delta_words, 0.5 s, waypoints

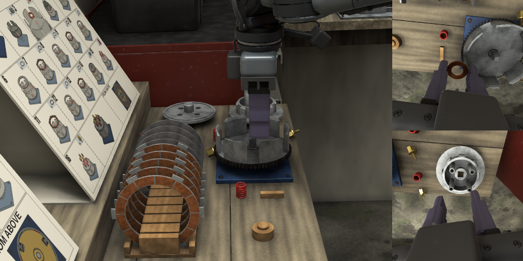R 114 348 1119, 0 100 0, -21 0 98, 40. L 80 362 849, 0 100 0, 13 0 99, 31. Base. Camera 468, -2 40 92, 100 5 0

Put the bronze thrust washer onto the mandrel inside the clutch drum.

R right 0 L left 5 down 18 away 71 cw 5 close 3 B500500500
